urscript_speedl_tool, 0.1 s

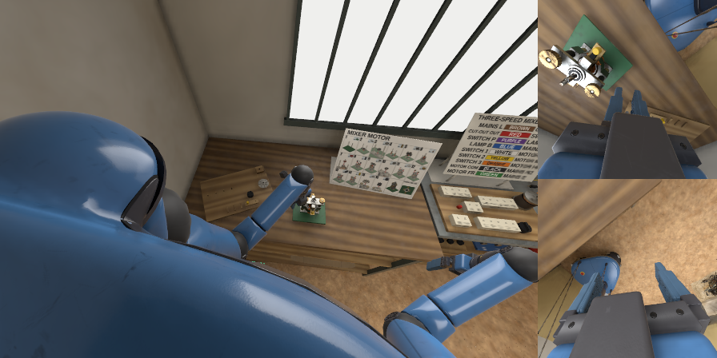R 592 720 76, 0 100 0, 87 0 -50, 94. L 113 779 360, 0 100 0, -88 0 -47, 20. Base. Head 30 58. Camera 922, 0 85 53, 100 0 0

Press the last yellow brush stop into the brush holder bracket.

speedl(in_tool([0.000, 0.000, 0.000, 0.00, 0.00, 0.00]), a=5) # right
rq_move(0) # right
speedl(in_tool([-0.086, 0.067, 0.038, 0.02, 0.02, -0.73]), a=5) # left
rq_move(188) # left
set_base([0.000, 0.000, 0.00])
set_head([0.00, 0.00])
